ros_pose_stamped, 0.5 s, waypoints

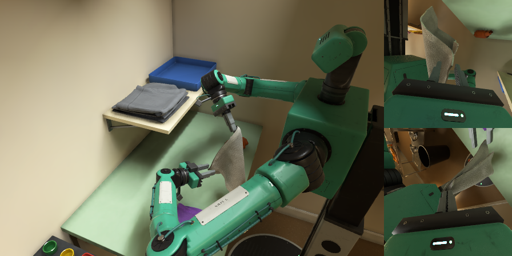R 348 52 397, -65 29 -70, 61 -35 -71, 2. L 396 138 218, -43 -88 -21, 90 -44 0, 34. Base. Camera 63 836 953, 43 -71 -56, -85 -53 2
right_pose: {position: {x: 0.3476, y: 0.0522, z: 0.3970}, orientation: {x: -0.792, y: -0.474, z: 0.223, w: 0.314}}
right_gripper: {position: 0.0024}
left_pose: {position: {x: 0.3959, y: 0.1383, z: 0.2182}, orientation: {x: 0.659, y: 0.412, z: -0.533, w: 0.333}}
left_gripper: {position: 0.0338}
base: {forward: 0.0000, left: 0.0000, turn_left: 0.000}

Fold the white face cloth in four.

right_pose: {position: {x: 0.3472, y: 0.0526, z: 0.3974}, orientation: {x: -0.792, y: -0.475, z: 0.223, w: 0.314}}
right_gripper: {position: 0.0000}
left_pose: {position: {x: 0.3932, y: 0.1346, z: 0.2163}, orientation: {x: 0.659, y: 0.413, z: -0.533, w: 0.333}}
